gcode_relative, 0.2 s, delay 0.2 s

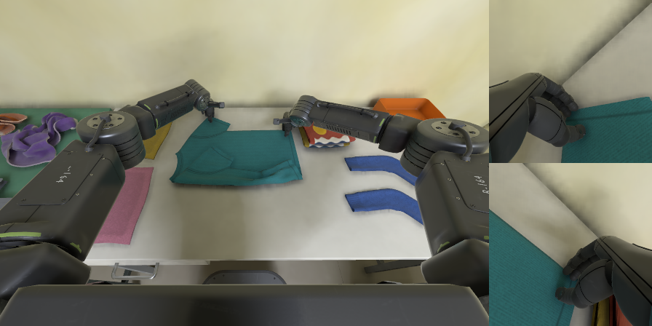R 649 -164 794, 0 0 -100, 100 0 0, 19, tips 13 24 105, 17 55 105, 3 55 105, -11 56 102, -23 57 92. L 732 140 793, 0 0 -100, -100 0 0, 20, tips 13 -23 104, 18 -56 106, 4 -56 105, -10 -57 102, -23 -58 92. Base. Head 0 54. Camera 126 0 1311, 58 0 -81, 0 -100 0

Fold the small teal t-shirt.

T1 G91 G1 X-2.2 Y0.1 Z0.1 A0.0 B0.0 C0.0 S8.2
T1 M100 (thumb) 0.0 3.0 0.0
T1 M100 (index) 0.0 -2.0 0.0
T1 M100 (middle) 0.0 -2.0 0.0
T1 M100 (ring) 0.0 -2.0 0.0
T1 M100 (little) 0.0 -2.0 0.0
T2 G91 G1 X-2.5 Y-0.1 Z0.0 A0.0 B0.0 C0.0 S11.1
T2 M100 (thumb) 0.0 -2.0 0.0
T2 M100 (index) 0.0 2.0 0.0
T2 M100 (middle) 0.0 3.0 0.0
T2 M100 (ring) 0.0 2.0 0.0
T2 M100 (little) 0.0 2.0 0.0
